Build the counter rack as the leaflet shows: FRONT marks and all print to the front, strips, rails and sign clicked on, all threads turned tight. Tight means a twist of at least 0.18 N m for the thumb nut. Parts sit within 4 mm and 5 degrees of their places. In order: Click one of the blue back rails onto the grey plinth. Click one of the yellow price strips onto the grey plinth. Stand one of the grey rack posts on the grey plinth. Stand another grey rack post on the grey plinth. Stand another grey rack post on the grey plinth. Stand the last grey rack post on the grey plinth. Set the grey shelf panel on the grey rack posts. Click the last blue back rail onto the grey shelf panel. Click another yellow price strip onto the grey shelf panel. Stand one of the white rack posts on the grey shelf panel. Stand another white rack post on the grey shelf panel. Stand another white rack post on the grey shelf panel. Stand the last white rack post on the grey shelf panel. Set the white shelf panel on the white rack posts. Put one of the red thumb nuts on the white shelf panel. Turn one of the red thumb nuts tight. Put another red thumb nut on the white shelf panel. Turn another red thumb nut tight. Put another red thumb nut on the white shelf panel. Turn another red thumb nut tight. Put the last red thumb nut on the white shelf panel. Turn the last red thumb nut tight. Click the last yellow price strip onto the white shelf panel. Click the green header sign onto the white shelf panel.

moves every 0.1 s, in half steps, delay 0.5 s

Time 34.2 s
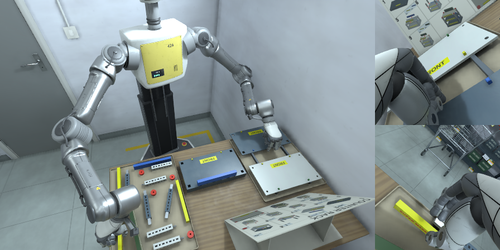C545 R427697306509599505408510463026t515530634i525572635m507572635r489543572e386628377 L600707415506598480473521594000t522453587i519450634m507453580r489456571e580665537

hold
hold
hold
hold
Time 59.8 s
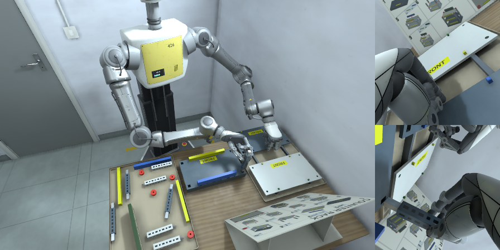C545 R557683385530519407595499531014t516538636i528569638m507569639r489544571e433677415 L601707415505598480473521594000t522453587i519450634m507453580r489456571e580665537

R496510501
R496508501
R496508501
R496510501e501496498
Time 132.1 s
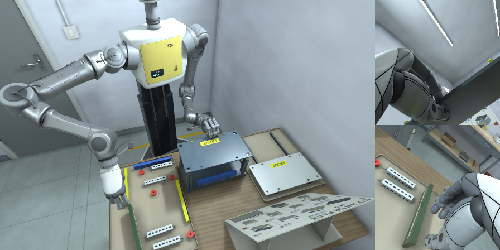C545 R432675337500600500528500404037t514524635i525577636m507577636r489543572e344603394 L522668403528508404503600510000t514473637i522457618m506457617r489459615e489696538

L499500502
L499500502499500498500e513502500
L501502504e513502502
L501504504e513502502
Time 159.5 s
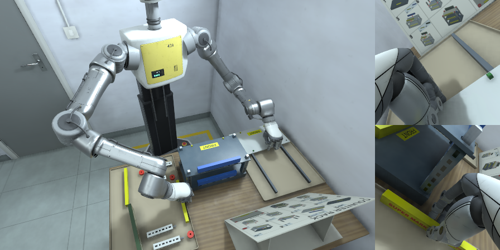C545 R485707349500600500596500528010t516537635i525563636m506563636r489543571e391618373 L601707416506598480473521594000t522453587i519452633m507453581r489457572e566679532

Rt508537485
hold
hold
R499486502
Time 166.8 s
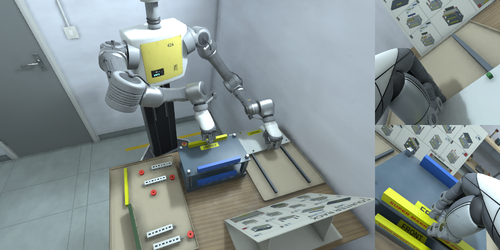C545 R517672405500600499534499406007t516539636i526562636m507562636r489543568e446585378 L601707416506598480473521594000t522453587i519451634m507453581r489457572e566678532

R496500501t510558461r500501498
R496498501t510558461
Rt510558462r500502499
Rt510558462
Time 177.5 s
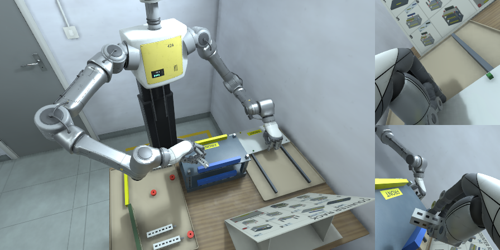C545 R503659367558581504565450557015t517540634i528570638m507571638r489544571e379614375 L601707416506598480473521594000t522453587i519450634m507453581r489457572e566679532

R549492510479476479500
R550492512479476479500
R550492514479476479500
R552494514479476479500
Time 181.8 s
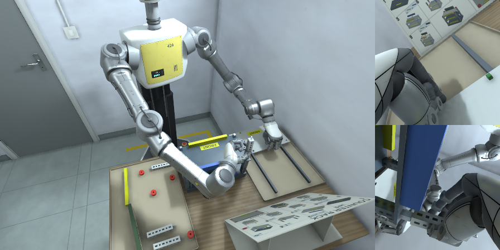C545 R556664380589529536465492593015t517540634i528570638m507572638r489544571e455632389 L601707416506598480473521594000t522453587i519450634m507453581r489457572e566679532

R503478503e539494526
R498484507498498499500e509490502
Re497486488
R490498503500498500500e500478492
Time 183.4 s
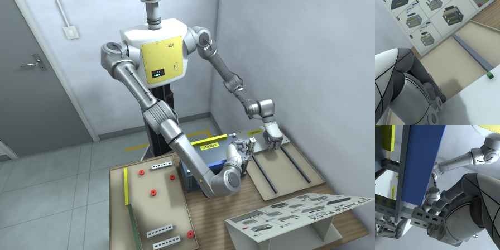C545 R557664380586530541460490591015t517540634i528570638m507572638r489544571e465625393 L601708416506598480473521594000t522453587i519450634m507453581r489457572e566679532

hold
hold
hold
hold
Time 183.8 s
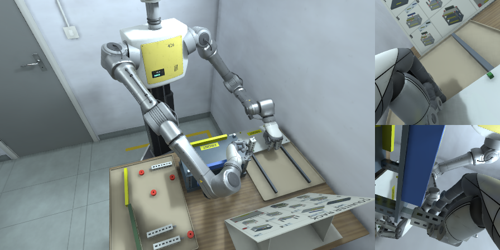C545 R557664380585531542460490591015t517540634i528570638m507572638r489544571e465627394 L601708416506598480473521594000t522453587i519450634m507453581r489457572e566679532

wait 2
R490494507e500508500
Re501510502
R490498507
Re500488494
R492500509
R492496507
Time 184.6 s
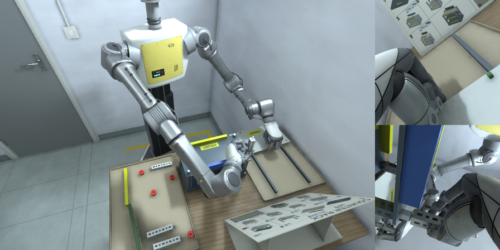C545 R556663380585531543459489590015t517540634i528570638m507572638r489544571e465626394 L601708416506598480473521594000t522453587i519450634m507453581r489457572e566679532

Re500494494
hold
hold
R492496507500500500500
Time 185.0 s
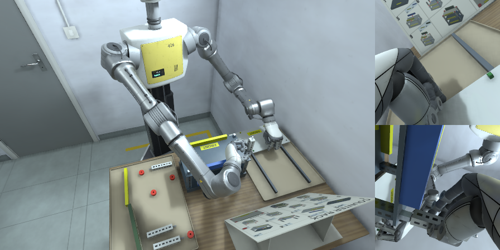C545 R556664380585531543458489590015t517540634i528570638m507572638r489544571e465627394 L601708416506598480473521594000t522453587i519450634m507453581r489457572e566678532

hold
hold
hold
hold
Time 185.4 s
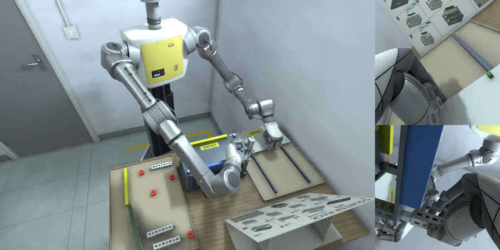C545 R556664381585531543458489590015t517540634i528570638m507572638r489544571e465625393 L601708416506598480473521594000t522453587i519450634m507453581r489457572e566679532

R492494507
R492492507
R493492506502500499500
R493492506
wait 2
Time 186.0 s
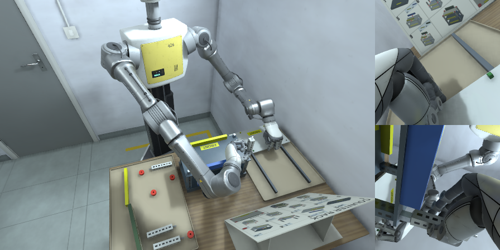C545 R556664381585531543458489590015t517540634i528570638m507572638r489544571e465625393 L601708416506598480473521594000t522453587i519450634m507453581r489457572e566679532

hold
hold
hold
Re500514508
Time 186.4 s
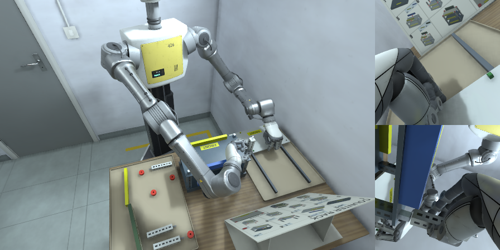C545 R556663380585531543458488590015t517540634i528570638m507572638r489544571e465625393 L601708416506598480473521594000t522453587i519450634m507453581r489457572e566679532

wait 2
Re497490497
R492496507499500498500
hold
R492498507
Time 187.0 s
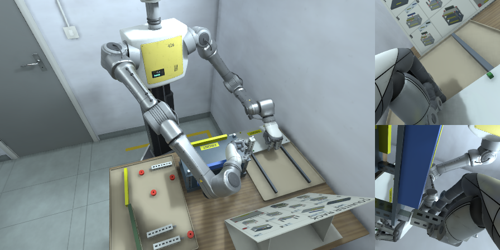C545 R556663380585531543458488590015t517540634i528570638m507572638r489544571e466626394 L601708416506598480473521594000t522453587i519450634m507453581r489457572e566679532

hold
hold
R492494507
hold
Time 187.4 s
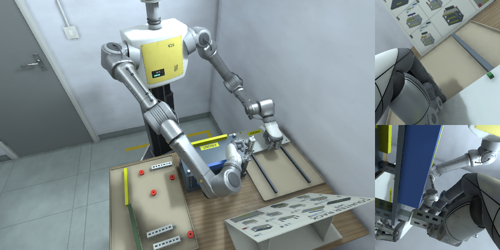C545 R556663380585530543458489590015t517540634i528570638m507572638r489544571e466626394 L601708416506598480473521594000t522453587i519450634m507453581r489457572e566679532

R492494507e499512504 L498496501
R492494507e502536512 Le505506494
Re506554519 Le508514493
Re507552517 Le510518493
Re508540512 Le512520492
Re506524505 Le510516493
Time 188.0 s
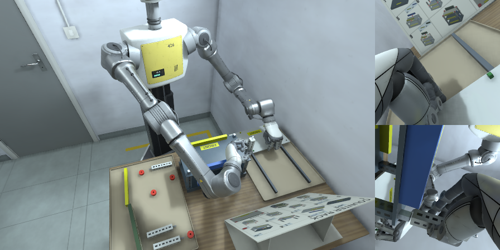C545 R556663380585530543458489590015t517540634i528570638m507572638r489544571e466626394 L601708416506598480473521594000t522453587i519450634m507453581r489457572e566679532

R493498506 L496496501
hold
R493496504
hold
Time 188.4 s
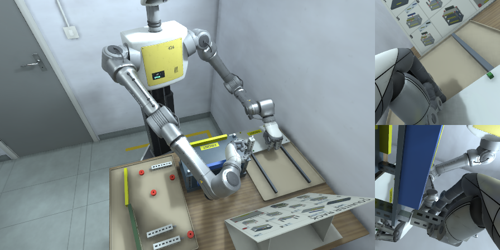C545 R556663381585531543458489590015t517540634i528570638m507572638r489544571e467636398 L601708416506598480473521594000t522453587i519450634m507453581r489457572e567681532

hold
hold
hold
R496496499
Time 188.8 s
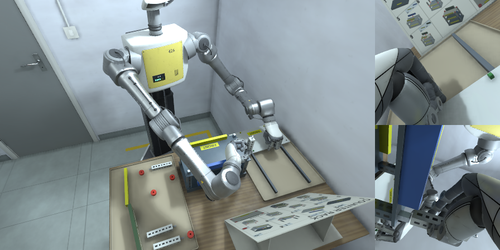C545 R556663381585531543458489590015t517540634i528570638m507572638r489544571e468641400 L601707416506598480473521594000t522453587i519450634m507453581r489457572e568684532

R498492494501502502500
R499488490
R498480492
R494474500e485434465
R493472511e486438467
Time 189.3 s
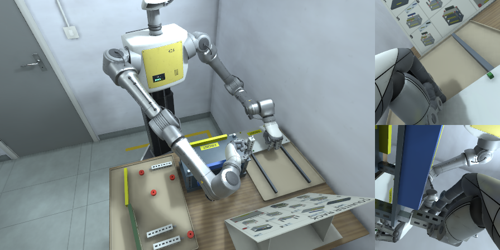C545 R556663381585530543458489590015t517540634i528570638m507572638r489544571e468641399 L601707416506598480473521594000t522453587i519450634m507453581r489457572e568684532

R492472515499498498500e487444477
R490482515e497472488
R491492511500498500500
hold
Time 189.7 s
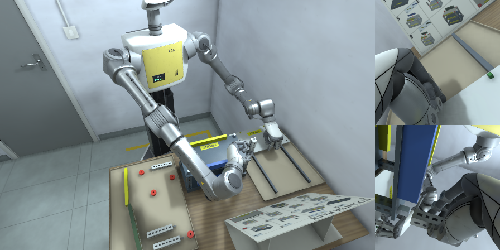C545 R557661378585531543459488590015t517540634i528570638m507572638r489544571e466629393 L601707416506598480473521594000t522453587i519450634m507453581r489457572e568684532

hold
hold
hold
hold
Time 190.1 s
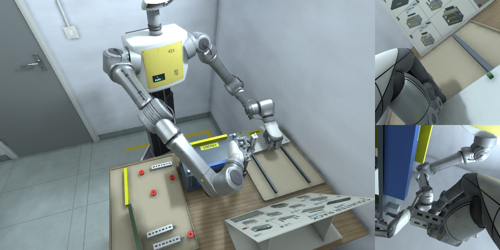C545 R557657379585530543458488590015t517540634i528570638m507572638r489544571e463617387 L601707416506598480473521594000t522453587i519450634m507453581r489457572e568684532

Re502510501 Le505504494
Re500508500 L498496501e507508494
R495494504e499508498 Le510514493
Re498510499 Le512518492
Re497512497 Le514522492
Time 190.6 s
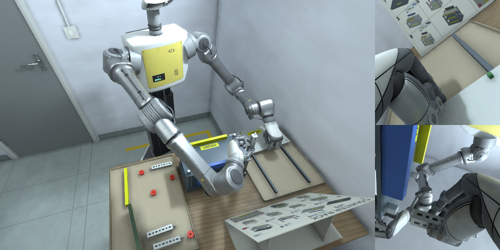C545 R557657380585530544458488590015t517540634i528570638m507572638r489544571e463617387 L601707416506598480473521594000t522453587i519450634m507453581r489457572e568684532

Re497512497 Le514524490
Re499516498 Le516524489
R495498504e499518498 Le516524489
Re502518499 Le514520490
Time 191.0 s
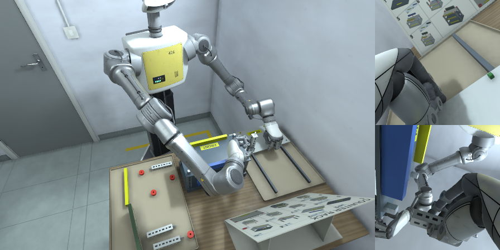C545 R557657380585530544458488590015t517540634i528570638m507572638r489544571e462616387 L601707416506598480473521594000t522453587i519450634m507453581r489457572e569685532

Re502518501 L496498501e510516491
R494498502 Le506510492
hold
hold
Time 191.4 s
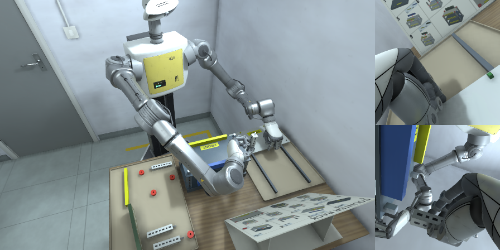C545 R557657380585531544458488590015t517540634i528570638m507572638r489544571e460616385 L601707416506598480473521594000t522453587i519450634m507453581r489457572e572690531

hold
R493500504
R493504504
R495508504
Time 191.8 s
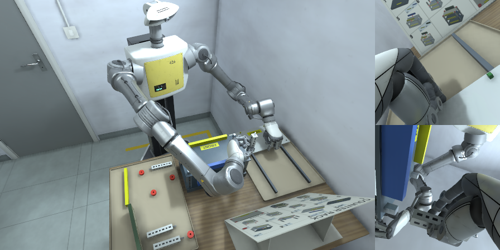C545 R557657380585531544458488590015t517540634i528570638m507572638r489544571e460617384 L601707416506598480473521594000t522453587i519450634m507453581r489457572e574694530

R495510504e503530503
R492510502e500532500
R492508502e502530499
R495508504e506528505
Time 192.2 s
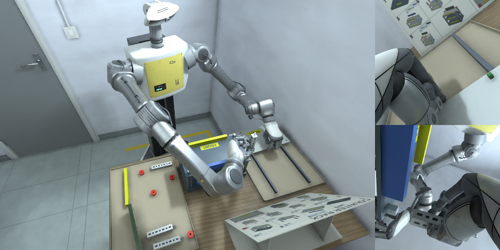C545 R557657380585530544458488590015t517540634i528570638m507572638r489544571e460618384 L601707416506598480473521594000t522453587i519450634m507453581r489457572e574694530

R495510504e507532504
R495510504
R494510502
R497508503
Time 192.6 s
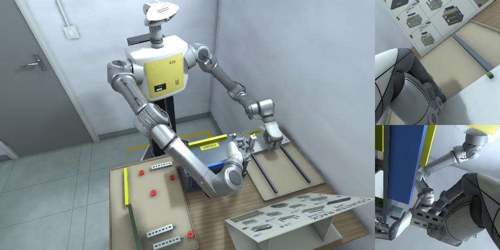C545 R556660380585530544458488590015t517540634i528570638m507572638r489544571e459620384 L601708416506598480473521594000t522453587i519450634m507453581r489457572e574694530

R495510504 L498498501
R495510504e509530508
R495508504e504532507
R495510504
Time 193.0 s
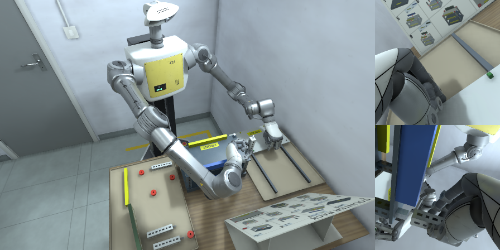C545 R556662380585531544458488590015t517540634i528570638m507572638r489544571e459624384 L601707416506598480473521594000t522453587i519450634m507453581r489457572e574694530

R495510504
R495508504
R493508504
R493510504
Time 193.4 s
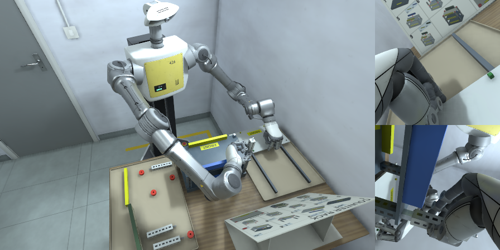C545 R556665380585530544458488590015t517540634i528570638m507572638r489544571e459627384 L601707416506598480473521594000t522453587i519450634m507453581r489457572e574694530

R495510504
R495506504
hold
hold
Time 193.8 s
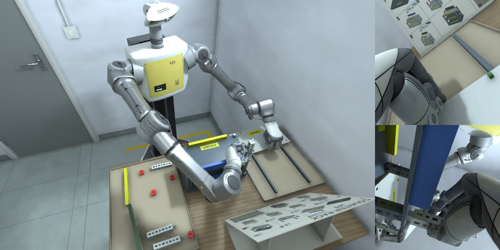C545 R556667380585530544458488590015t517540634i528570638m507572638r489544571e459630385 L601707416506598480473521594000t522453587i519450634m507453581r489457572e574694530

Rt497483499i496508500m500503500
Rt498485499m500504500
Rt498484498i496508499m500505500
R495498504t498489499i499507499m500501500
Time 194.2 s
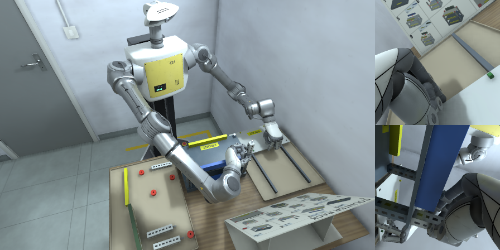C545 R556669380585530544458488590015t517540634i528570638m507572638r489544571e460632386 L601707416506598480473521594000t522453587i519450634m507453581r489457572e574694530

Rt499497501i501506499m500500499
Rt500501502i502500499m500500498
Rt500504501i501496498
Ri501495498
Ri500497499m500501499
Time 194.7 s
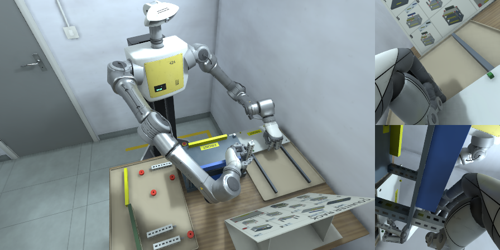C545 R556669380585530544458488590034t515526633i523577638m507575638r489544571e460632386 L601708416506598480473521594000t522453587i519450634m507453581r489457572e574694530

hold
hold
hold
hold
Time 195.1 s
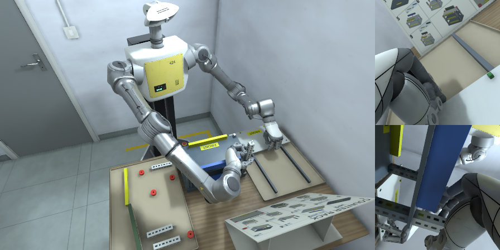C545 R556669380585530544458488590037t514524634i525579636m507576636r489544571e460632386 L601707416506598480473521594000t522453587i519450634m507453581r489457572e574694530

R493496506
hold
R493498504
hold
R493498504
R490496503i501499500m500499500
R478488496t500502500m500498500
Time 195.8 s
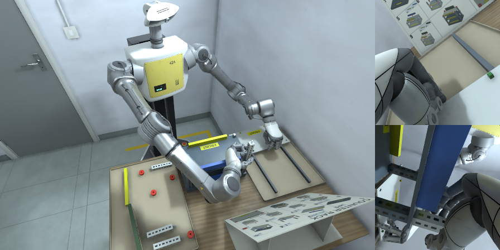C545 R557669380585530544458488590035t514525634i525576635m507577635r489544571e460632385 L601708416506598480473521594000t522453587i519450634m507453581r489457572e574694530

R465480487t501510498i500495499m500495498r500500498
R452474479499506502500t500499500i500499500m500499500r500500501
R446472472498516507500t500498500i500501500r500500501
R450472471497524511500t499496501m500502501
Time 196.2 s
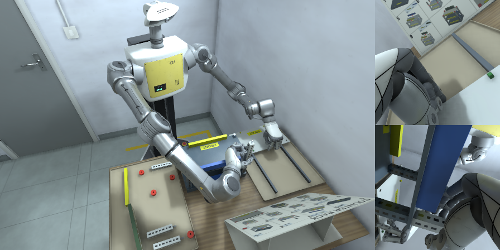C545 R556669380585530544458488590035t514525634i525576635m507577635r489544571e460632385 L601708416506598480473521594000t522453587i519450634m507453581r489457572e574694530

R457476473498530515500
R462480472499534517500
R466482470500536515500
R468486470502536514500
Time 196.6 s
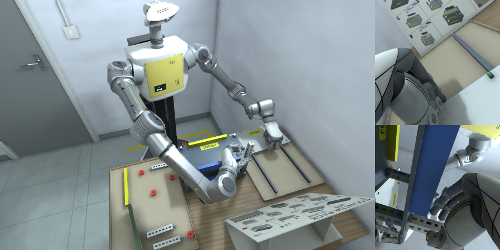C545 R551666377585531542459488591026t515530633i525573635m506573634r489544570e452626380 L602708416506598480473521594000t522453587i519450634m507453581r489457572e574694530

R468486470502534514500e446458495
R468488470504534513500
R470490469504536513500
R471494471506536513500
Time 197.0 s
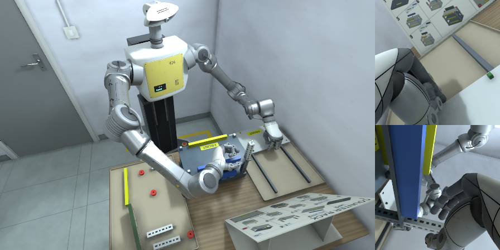C545 R542662370589540523481487597033t515526634i525575635m507575635r489544571e434612373 L601707416506598480473521594000t522453587i519450634m507453581r489457572e574694530

R472494471505536511500
R472494471507536510500
R473494473507536510500
R473498473509536510500
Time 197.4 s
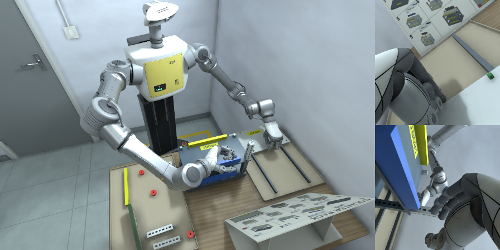C545 R536660362587549501507484598033t515526634i525575635m507575635r489544571e421603372 L601707416506598480473521594000t522453587i519450634m507453581r489457572e574694530

R473500473509536508500
R473500473511536507500
R473502473511536507500
R474504474511534507500
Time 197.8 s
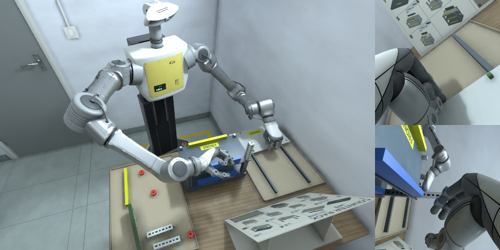C545 R531660355580557481535482592033t515526634i525575635m507575635r489544571e410598372 L601707416506598480473521594000t522453587i519450634m507453581r489457572e574694530

R474504474511534507500
R474506474512536507500
R476506474512536505500
R474508474512536505500
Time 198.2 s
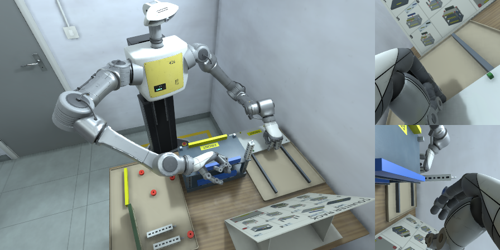C545 R525660348569564466559479578033t515526634i525575635m507575635r489544571e401597372 L601707416506598480473521594000t522453587i519450634m507453581r489457572e574694530

R474510474514536504500
R474510474513536502500
R474512476513536502500
R472514477513536502500
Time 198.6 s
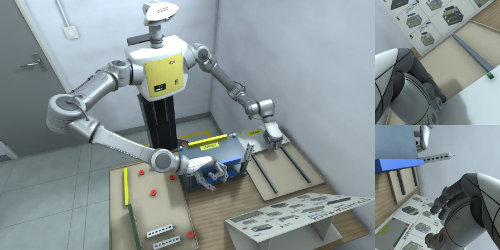C545 R519662342555571456578477559033t515526634i525575635m507575635r489544571e394601372 L601707416506598480473521594000t522453587i519450634m507453581r489457572e574694530

R472514477513536502500
R472516477513536502500
R473516479513534502500
R473518479513536500500
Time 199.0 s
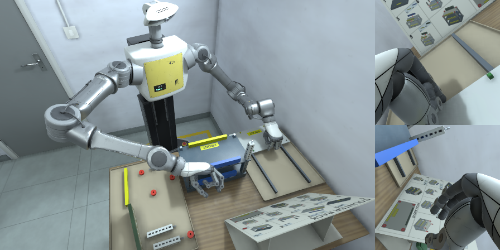C545 R513664336540577451591475534033t515526634i525575635m507575635r489544571e388612372 L601707416506598480473521594000t522453587i519450634m507453581r489457572e574694530

R473518479513536500500
R470520478513536502500
R470520478513534502500
R470522478513536502500
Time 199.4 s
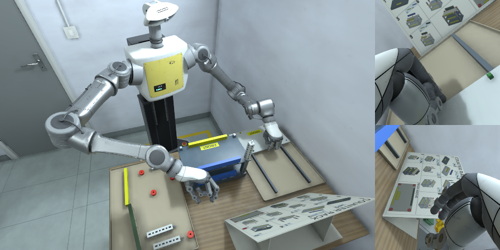C545 R507668330525583450596475507033t515526634i525575635m507575635r489544571e385620372 L601707416506598480473521594000t522453587i519450634m507453581r489457572e574694530

R470524478511536501500
R468524478511536503500
R468526478513536502500
R468526478511536503500
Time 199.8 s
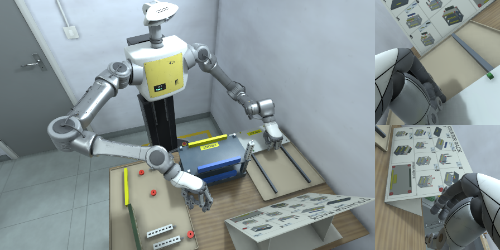C545 R501672325512588454595476479033t515526634i525575635m507575635r489544571e385625372 L601707416506598480473521594000t522453587i519450634m507453581r489457572e574694530

R467530479511536503500
R464530477511536503500
R464532477509536503500
R464536477509536503500
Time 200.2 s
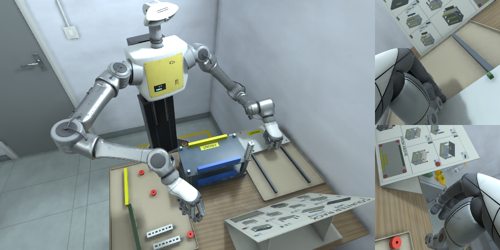C545 R494678320500592461586480453033t515526634i525575635m507575635r489544571e386628372 L601707416506598480473521594000t522453587i519450634m507453581r489457572e574694530

R462538476508538506500
R460542477509538508500
R460546477507536508500
R463544480506532507500
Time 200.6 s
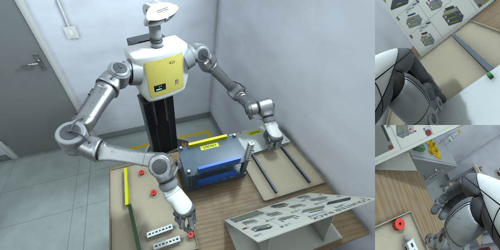C545 R487684316490595472571487431033t515526634i525575635m507575635r489544571e388631372 L601707416506598480473521594000t522453587i519450634m507453581r489457572e574694530

R468540484504526507500e527514498
R478534490502518506500
R490528495499512504500
R496516499
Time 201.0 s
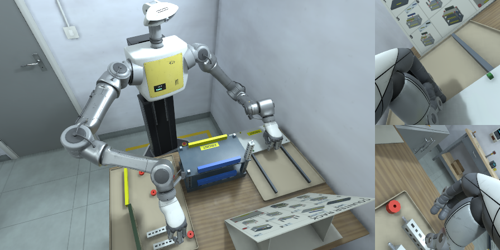C545 R479693311480596483550495413033t515526634i525575635m507575635r489544571e392635372 L601707416506598480473521594000t522453587i519450634m507453581r489457572e574694530

R498504501500502500500
hold
hold
hold
